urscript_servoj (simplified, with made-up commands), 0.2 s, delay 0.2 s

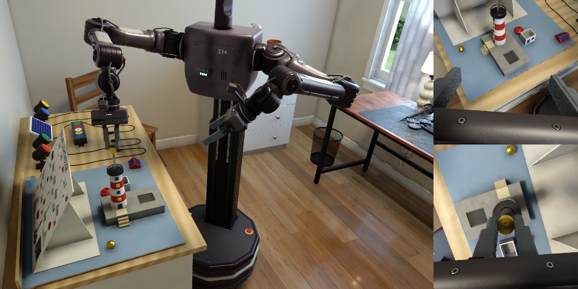R joints 108 42 -105 91 -70 8 -71, 588 -178 292, 24 15 -96, 53 -85 0, 20. L joints 68 66 -54 112 -62 24 -118, 491 129 364, 17 -75 -63, -98 -19 -4, 110. Torso joints 809. Base. Camera 1403 462 879, -82 -28 -50, -35 94 5
right: servoj([1.8771, 0.7299, -1.8326, 1.5879, -1.2269, 0.1372, -1.2450])
right: rq_move(209)
left: servoj([1.1808, 1.1592, -0.9486, 1.9602, -1.0898, 0.4103, -2.0620])
left: rq_move(0)
set_torso([0.809])
set_base([0.000, 0.000, 0.0000])

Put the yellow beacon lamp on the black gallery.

right: servoj([1.8524, 0.7329, -1.8398, 1.5882, -1.2036, 0.1185, -1.2486])
right: rq_move(220)
left: servoj([1.1810, 1.1576, -0.9493, 1.9585, -1.0904, 0.4098, -2.0626])
set_base([0.000, 0.000, -0.0001])
